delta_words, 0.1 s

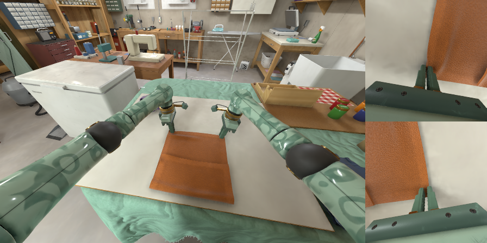R 200 480 429, -17 98 -4, 13 6 99, 8. L -55 481 468, 14 99 -9, -14 -7 -99, 5. Base. Head 8 42. Camera 1300, 0 67 74, 100 0 0

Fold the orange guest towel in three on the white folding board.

R up 6 near 4 tipaway 0 close 4 L left 2 up 6 near 4 tipaway 0 open 1 B500500500 E500500
